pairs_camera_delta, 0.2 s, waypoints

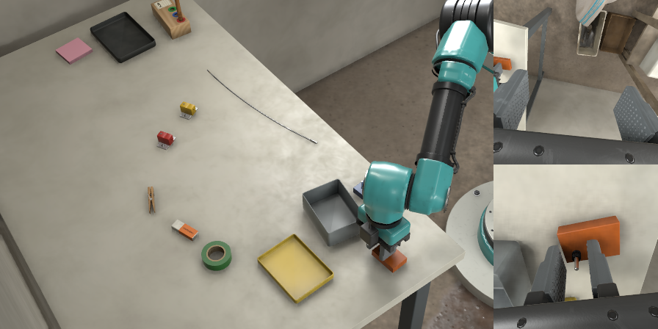R 271 164 1409, 9 66 75, 60 56 -57, 26. L 543 27 1115, 9 66 75, 60 57 -57, 94. Camera 2021, -9 -66 -75

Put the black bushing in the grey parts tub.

R: position x=+1 y=+2 z=+2 rotation rx=-0.2 ry=-0.1 rz=+0.1 grip=-26 | L: position x=+0 y=+0 z=+0
